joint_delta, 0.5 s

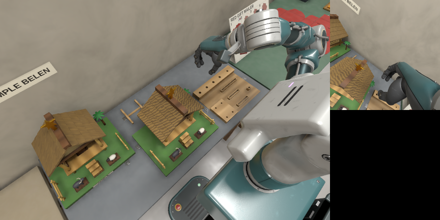R joints 107 71 -58 138 93 -103 65, 361 -197 444, 5 -1 -100, 100 0 5, 33, tips 15 23 124, 23 70 125, 6 71 125, -10 40 66, -21 39 59. Torso joints 742. Base. Camera 123 193 897, 39 -33 -86, -67 -74 -2

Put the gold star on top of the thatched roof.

R507517512495518493481500t500500500i500500500m500500500r500500500l500501500 B500500500
